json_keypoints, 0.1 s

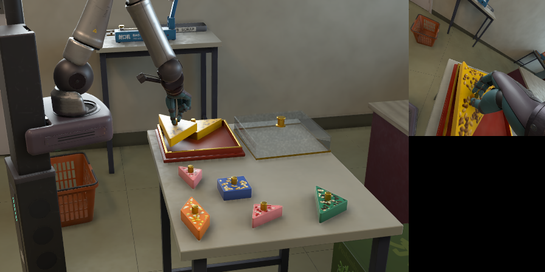R 406 48 100, -2 -2 -100, 62 79 -3, 9, tips 15 37 124, 23 62 123, 4 60 121, -10 40 66, -21 39 60. Base. Camera -332 -1574 792, 43 82 -39, 88 -47 0
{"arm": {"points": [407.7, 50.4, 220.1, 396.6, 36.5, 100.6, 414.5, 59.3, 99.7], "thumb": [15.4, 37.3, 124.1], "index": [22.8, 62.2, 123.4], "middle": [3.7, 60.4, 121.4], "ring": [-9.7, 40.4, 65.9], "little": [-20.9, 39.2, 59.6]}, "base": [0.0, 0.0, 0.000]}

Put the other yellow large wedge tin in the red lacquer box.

{"arm": {"points": [408.0, 52.8, 215.3, 399.4, 41.2, 95.8, 412.4, 56.3, 95.0], "thumb": [15.7, 48.8, 120.1], "index": [21.7, 56.9, 121.8], "middle": [4.1, 55.6, 119.2], "little": [-21.2, 39.2, 58.9]}, "base": [-0.1, 0.1, 0.000]}
